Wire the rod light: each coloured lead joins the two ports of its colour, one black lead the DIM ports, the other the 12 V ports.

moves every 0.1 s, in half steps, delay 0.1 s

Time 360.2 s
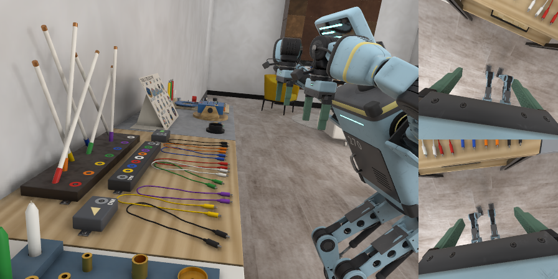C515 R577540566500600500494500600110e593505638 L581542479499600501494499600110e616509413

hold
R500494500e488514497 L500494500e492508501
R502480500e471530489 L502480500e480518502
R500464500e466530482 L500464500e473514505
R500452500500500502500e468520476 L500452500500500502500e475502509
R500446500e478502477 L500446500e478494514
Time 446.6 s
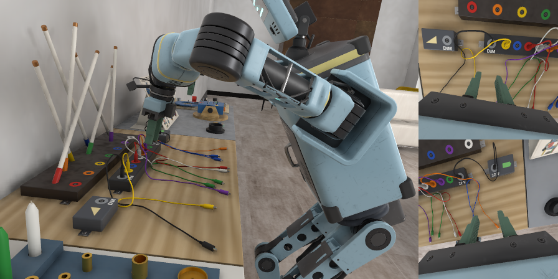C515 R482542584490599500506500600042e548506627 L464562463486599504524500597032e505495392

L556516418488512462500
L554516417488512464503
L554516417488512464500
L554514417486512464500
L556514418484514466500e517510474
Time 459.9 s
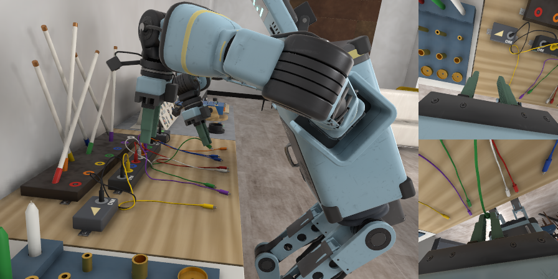C515 R503572505540590483538500593012e506511584 L470543409490599501507500600041e533502359

R446488566512490534500
R448492567512488534500
R448492567512488534500
R445492564510490535500
R443492562510490535500e528480535
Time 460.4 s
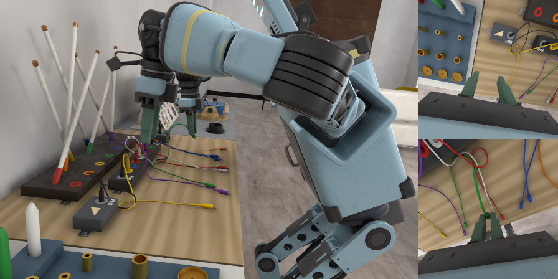C515 R489569523511599497528500596012e513501593 L470543409490599501507500600041e533502359

R439496560508490533500e525484529
R436498553508490535500
R430502549508490535500
R427508542508490535500
R424512534506488535500
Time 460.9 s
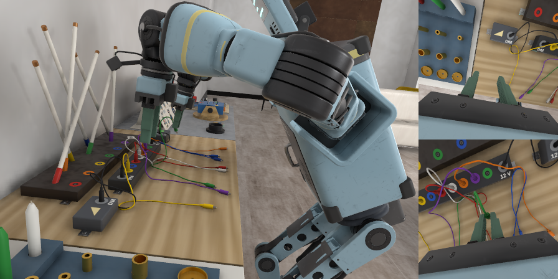C515 R471569538479598504519500598012e519499601 L470543409490599501507500600041e533502359

R422514528504488537500
R425520526504490535500e501516508
R431528522504492533500e499520508
R442540516503492527500e493532505
R456550511500494520500e492536503
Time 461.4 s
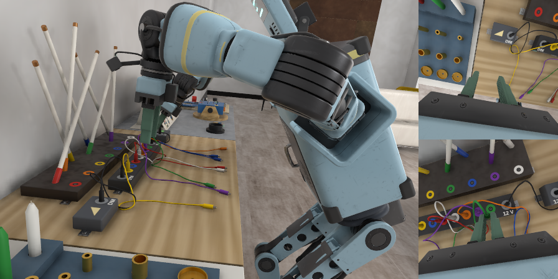C515 R451574545449586505509499600012e519503604 L470543409490599501507500600041e533503359

R475552507499498512500e490528497
R492548503e491524495
R500528498e494516497
R502512498
R500502500
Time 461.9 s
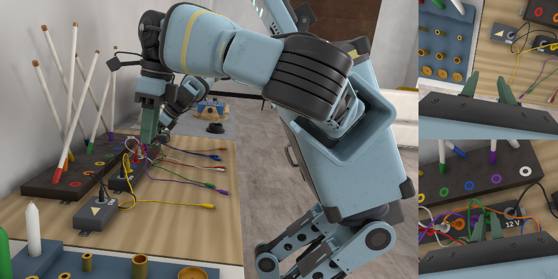C515 R447585546443582504507500600012e517511603 L470543409490599501507500600041e533503359

hold
R500500500
hold
R500500500
R502510500
R502520502500500502500
R502522502
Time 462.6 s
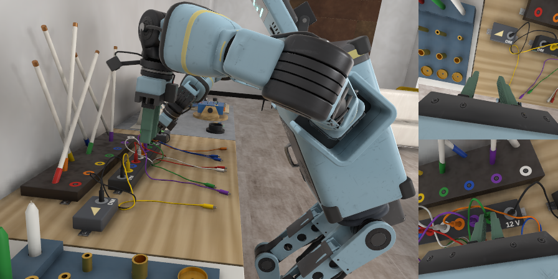C515 R447586547443582504507500600012e517511603 L470543409490599501507500600041e533502359

R500522500
R500526500
R500530500
R500526500
R500522502500500496500
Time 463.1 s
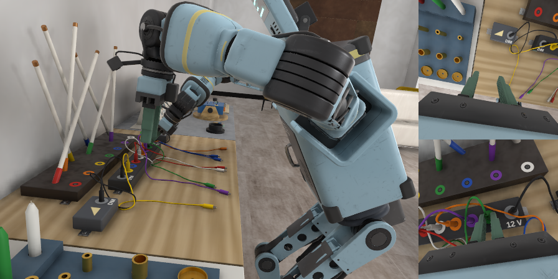C515 R447590547441581504507500600012e517514603 L471543409490599501507500600041e533502359

R500510502
R500498502
R500496500
hold
hold
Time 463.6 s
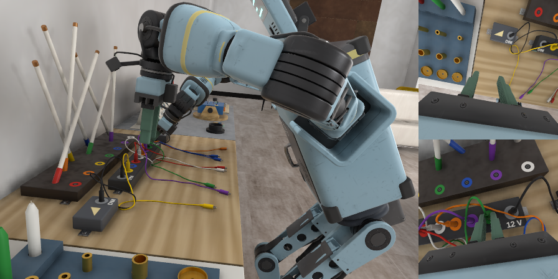C515 R447590547442582504507500600012e517514603 L470543409490600501507500600041e533502359

hold
R502496500500500500511
hold
hold
hold
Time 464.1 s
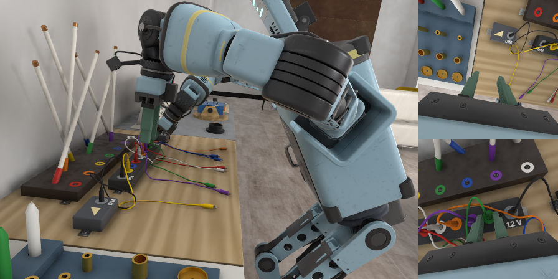C515 R447589547442582504507500600023e517513604 L470543409490599501507500600041e533502359

R500498500
R510480501
R520458498500500498500
R527442495499502492500
R527432493500504482503
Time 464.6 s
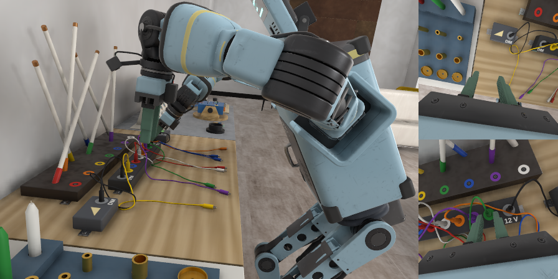C515 R450583547443582504507500600023e518511605 L470543409490599501507500600041e533502359

R529424489499506474500e509444491 L500500500
R534422480496506467500e504442480
R544432467496508463500e495458473
R553450454496508463503e487472468
R559474442496508463500e480482462
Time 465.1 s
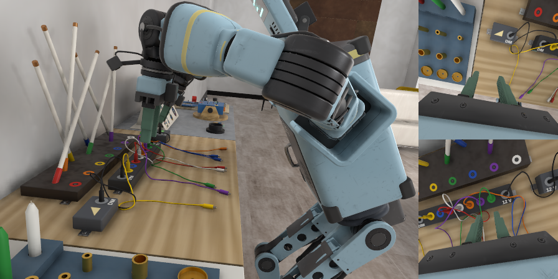C515 R460564541468595504513500599029e520498602 L470543409490599501507500600041e533502359

R562492434494508465500e475492457
R562506432494508465500e473500457
R560512432494508465504e473506457
R560514432492508465500
R560514432492508465500
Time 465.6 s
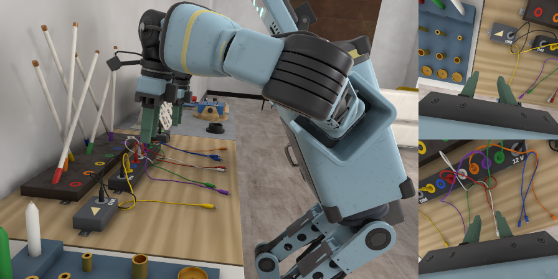C515 R476563523501600500521500598033e513496590 L470543409490599501507500600041e533502359

R558512432492508465500
R560514432492506465503
R560514432490506465500e478528463
R560514432490508467500e480528464
R560514432490508467500e480536464
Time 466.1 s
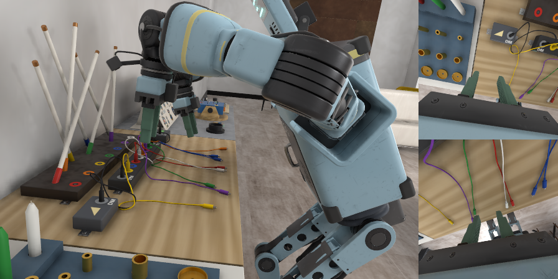C515 R493567504533594491528500596036e506503579 L470543409490599501507500600041e533502359

R558514432490508467503e480542466
R558514432488508466500e483546468
R560514432488508466500e485550468
R558520434488508466500e487556468
R555528438488508466503e491562473
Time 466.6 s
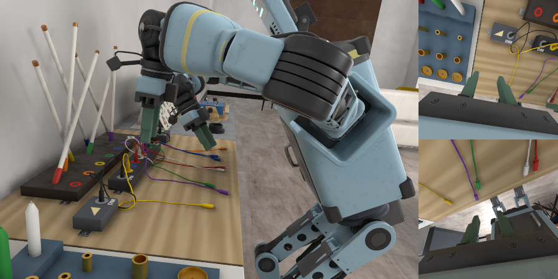C515 R509570485559577478535500594039e501514570 L470543409490599501507500600041e533502359

R550542445487508468500e494574477
R541552454487508470500e498578480
R528552469490506481500
R516542482495502491500
R507524493
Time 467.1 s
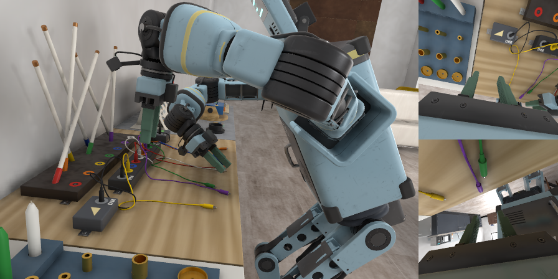C515 R520583473575558467540500592042e500533563 L470543409490599501507500600041e533503359

R502512498
hold
hold
hold
R496520498500504500483
R494542495500506498500
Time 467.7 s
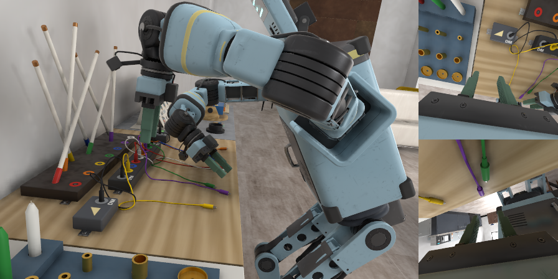C515 R520585472575558467540500592042e500535562 L470543409490599501507500600041e533502359

R494554495500506498500
R496556496
R498548498500502500500e505522492
R498536500
R498520500
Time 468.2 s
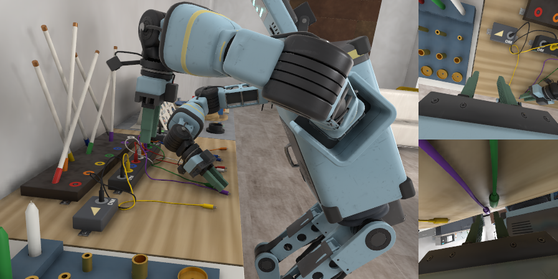C515 R519598471574557464544499590025e502543560 L470543409490599501507500600041e533502359

hold
hold
R500504500500500502475
hold
hold
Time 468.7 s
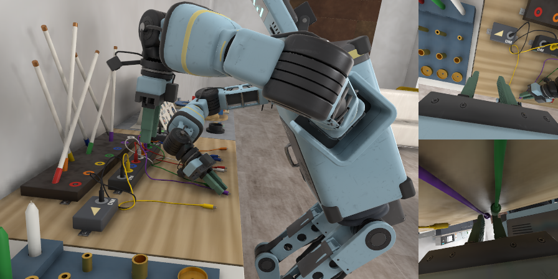C515 R519600472574557464544500590012e502544560 L470543410490599501507500600041e533502359

hold
hold
hold
R498478500501500506500
R494452503505498511500
R491426507508496517500
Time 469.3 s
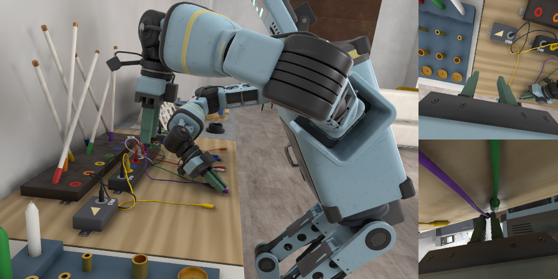C515 R519597472572559465543500590012e501543560 L470543409490599501507500600041e533502359

R491412509510494521500e489408505
R488406515511494523500e494396501
R483410522511492525500
R469418539511492527500
R458432556511492527500
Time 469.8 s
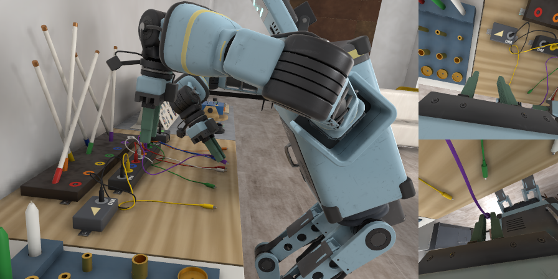C515 R515573476559577475538501592012e500519562 L470543409490599501507500600041e533502359

R445452574513492530500
R438472586513492532500
R435484591511492531500e524452553
R433490595511490531500
R433492595512490534500
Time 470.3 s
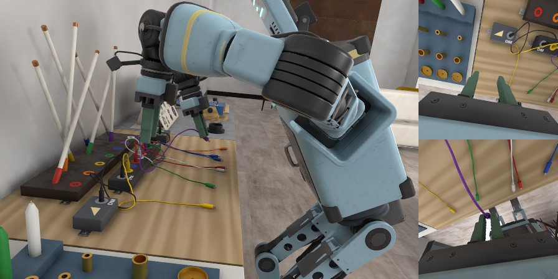C515 R499563498536593488531501595012e505502574 L470543409490599501507500600041e533502359

R433492595510492533500
R433490593510492533500e532474554
R433492593510492533500
R433492593508492533500
R431494593508492533500
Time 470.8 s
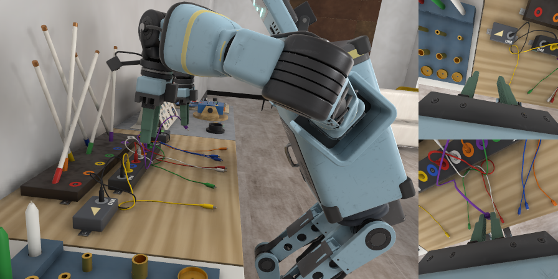C515 R481561524505600499523500597012e513495590 L470543409490599501507500600041e533502359

R422496586506492535500
R415500577506490535500e524502535
R406508566506492535500e515506524
R399512553506492535500e504516515
R394518545506492535500e495520506
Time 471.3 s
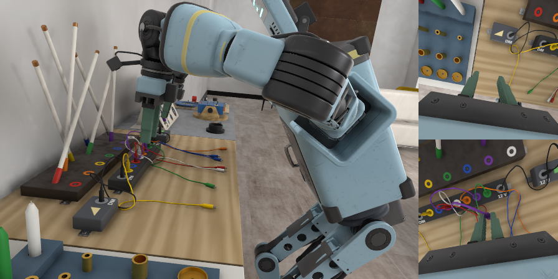C515 R458561546474596504515500599012e520497602 L470543409490599501507500600041e533503359

R391522538504492535500
R392522532502492536500
R394526530502492534500
R406534528502494522500
R423546522501498510500
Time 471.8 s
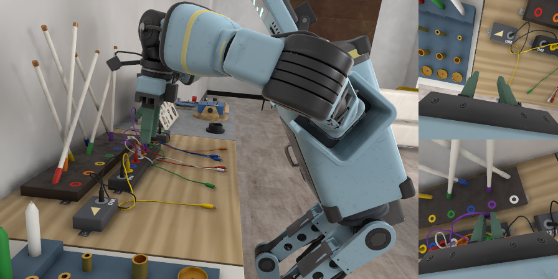C515 R429568556446584504507500600012e518504602 L470543409490599501507500600041e533502359

R451560511500500504500
R476568501
R492562499e489524489
R498550500
R500530498
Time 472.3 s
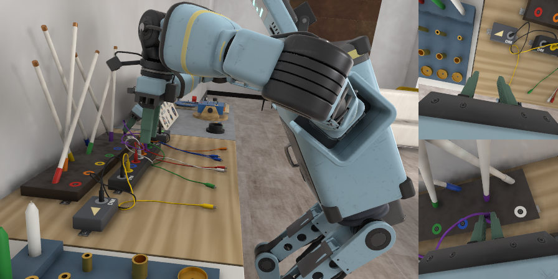C515 R420583559443582504507500600012e512514597 L470543409490599501507500600041e533502359

R500512496
R500502498
hold
hold
R500504502500500504500
R500510502501500508500
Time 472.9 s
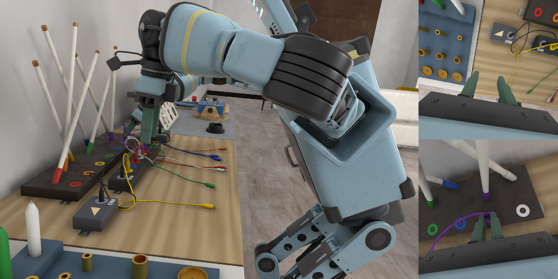C515 R420586558443582504507500600012e512516596 L470543409490599501507500600041e533503359

R500516502501500508500
R500518500
R500520500
R500522500
R500526500
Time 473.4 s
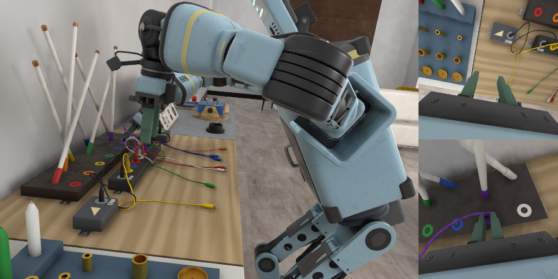C515 R420590559439579505507500600012e512518597 L470543409490599501507500600041e533503359

R500530500
R500526500
R500524500
R500512500
R500500500
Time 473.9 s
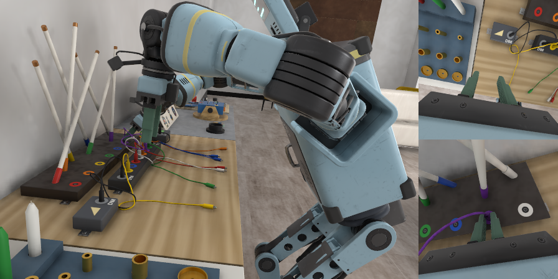C515 R420591559438578505507500600012e512519597 L471543409490599501507500600041e533503359

R500498500
hold
hold
hold
R502498500500500500511
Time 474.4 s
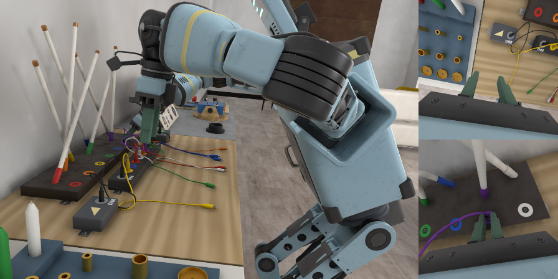C515 R420591559439579504507500600012e512519597 L470543409490599501507500600041e533503359

hold
hold
hold
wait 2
R500496498
R510478499
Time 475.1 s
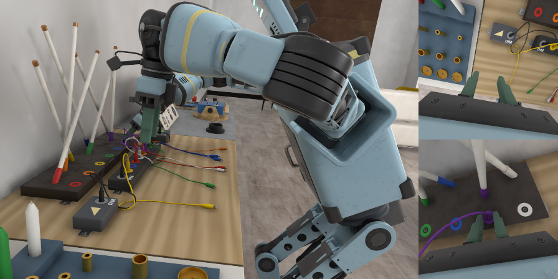C515 R420591559439579504507500600023e512519597 L470543409490599501507500600041e533503359

R520458498
R526444499499500492500
R528438499498500482503
R530430499499500472500
R534428498498500466504
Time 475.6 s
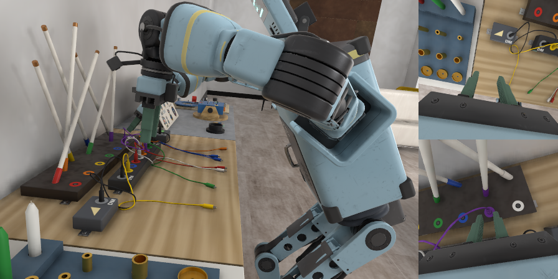C515 R425579559444583504507500600024e515512600 L470543409490599501507500600041e533503359

R543432497498500464500
R555442498498500464500e507462493
R567460497496500463500
R577480499498500462503
R581498499498500462500
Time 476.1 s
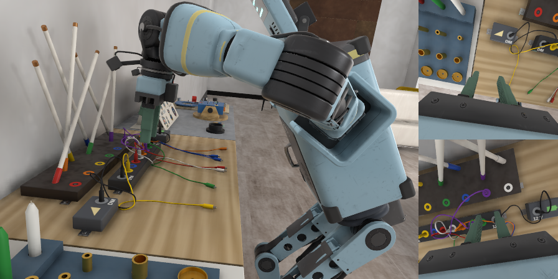C515 R439562558474597502507500600028e517502599 L470543409490599501507500600041e533502359

R581506499498500464500
R582512501498500464500
R583514499498500462503e505504509
R581516499498500462500e503504506
R581516499498500464500e505510511
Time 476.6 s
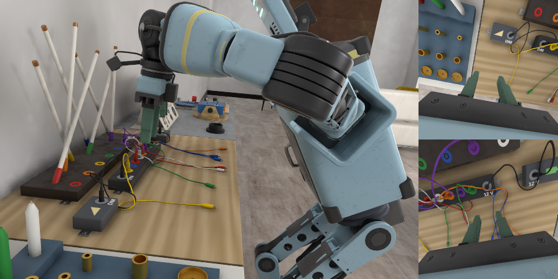C515 R461563557509600499507500600034e519502602 L470543409490599501507500600041e533502359

R580516501498500464500e507512513
R581516499498500462503e505514511
R581514499498500462500e505514511
R581514499498500464500e503518510
R581514499498500464500e506522515
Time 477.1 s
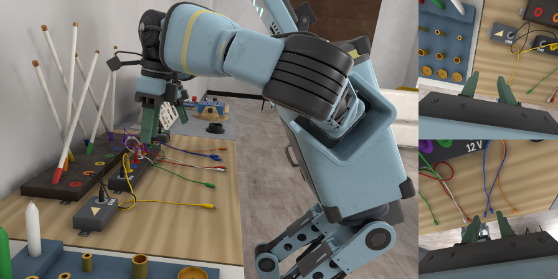C515 R483568557542591497507500600037e520505605 L470543409490599501507500600041e533502359

R581516499496500463504e505522513
R576522501496500463500
R574532500498500464500
R564544499498500464500
R553552498498500468500
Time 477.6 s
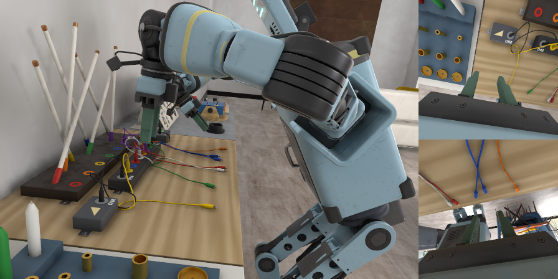C515 R505573557570571495506500600041e521512608 L470543409490599501507500600041e533502359

R536548498498500478500e492530495
R522540500499500490500
R510524501500500496500
R502512500
hold
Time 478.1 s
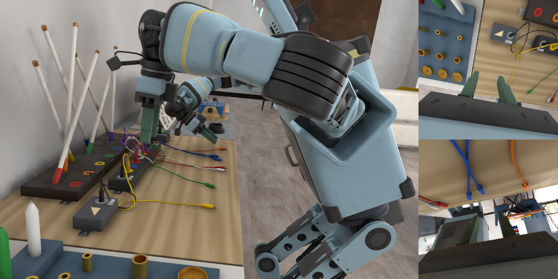C515 R514584557582557495506500600041e519520608 L470543409490599501507500600041e533502359

hold
hold
R500522498500496502483
R498544496500492502500
R496554496500490500500
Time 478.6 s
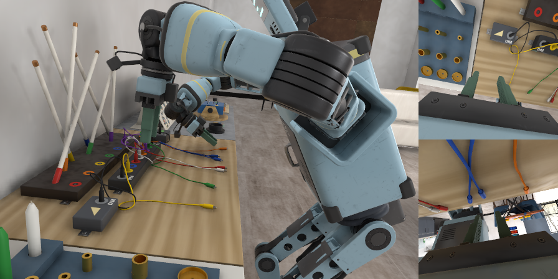C515 R514588556581558496504500600024e519521607 L470543409490599501507500600041e533502359

R496554498500492500500
R500548498e490520485
R500536500
R500520500
hold
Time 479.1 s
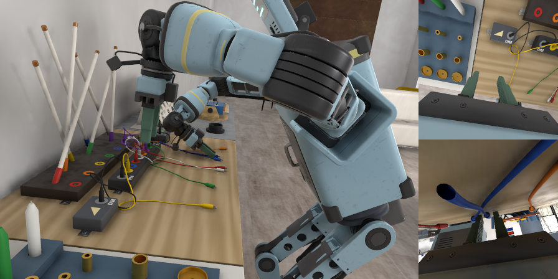C515 R513600556582557500500500600024e515528602 L470543409490599501507500600041e533502359

hold
R500504500500500502476
hold
R500504498
hold
hold
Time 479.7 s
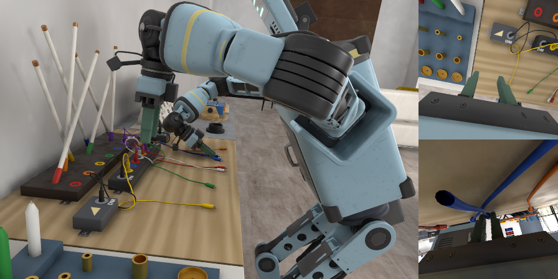C515 R513600556582558501500500600012e515528602 L470543410490599501507500600041e533502359

hold
hold
hold
R497480494499500506500
R491454487498502514500
R485432476499502524500
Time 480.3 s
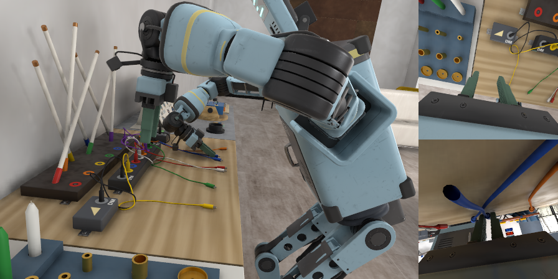C515 R513599555581559501499500600012e515527602 L470543409490599501507500600041e533502359

R480424466501502530500e509436509
R475428451500502534500e502436496
R471438436500502536500e496446485
R468452422500502538500e487452470
R469466414500502538500e481454458
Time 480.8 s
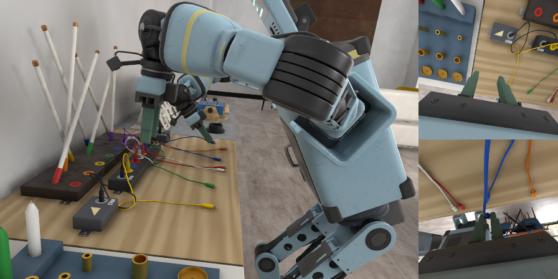C515 R507580544560580499501500600012e517512603 L470543409490599501507500600041e533502359

R470472410500502538500
R468474410500502538500
R468478410500502538500
R466478412502502538500e481458434
R457480415502502538500e484458428
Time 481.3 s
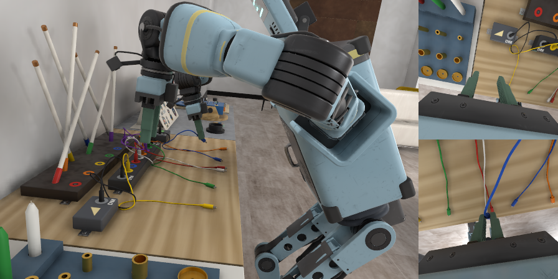C515 R498572520528596499503500600012e511501589 L470543409490599501507500600041e533502359

R449484420500502538500e488464430
R435490432500502538500e489474434
R421496447502500538500e491484441
R412504462502500538500e493490451
R404508475502502538500e495494457
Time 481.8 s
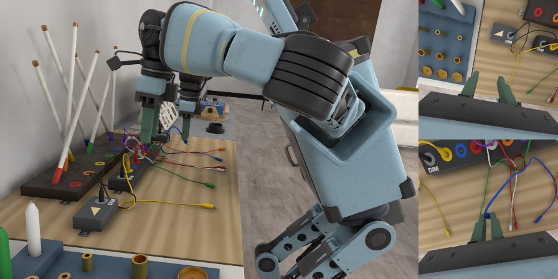C515 R482568500492600501504500600012e507493570 L470543409490599501507500600041e533502359

R401510483502502540500
R401512487502502540500
R403518489502502538500
R409524490502502536500
R424538492503502530500
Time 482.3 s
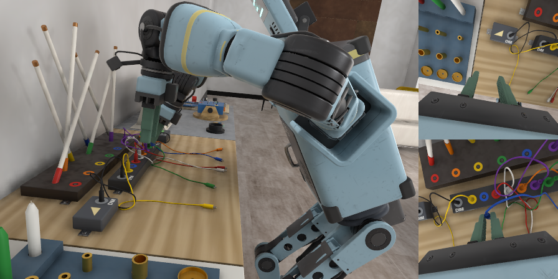C515 R456571494458591503506500600012e505494559 L470543409490599501507500600041e533502359

R442550496501500524500
R466554500500500514500
R488550503
R498532504
R500514502
